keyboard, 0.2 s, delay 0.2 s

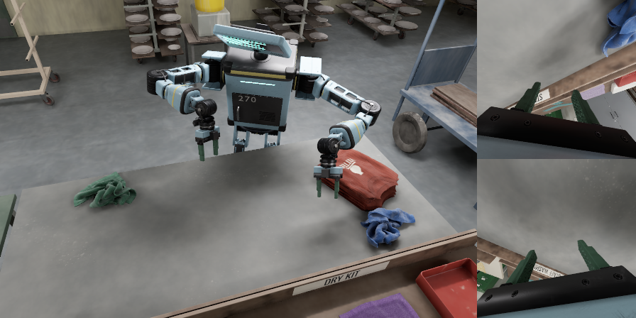R -105 936 1085, 6 92 -38, 59 27 76, 81. L 405 1020 939, 2 78 -62, 85 -34 -41, 61. Base. Camera 2004, 2 66 75, 100 -3 0

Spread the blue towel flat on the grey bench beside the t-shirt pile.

R> a5 f1 w1 e3 l2 x4 L> d26 f11 s11 k2 q6 j4 x7
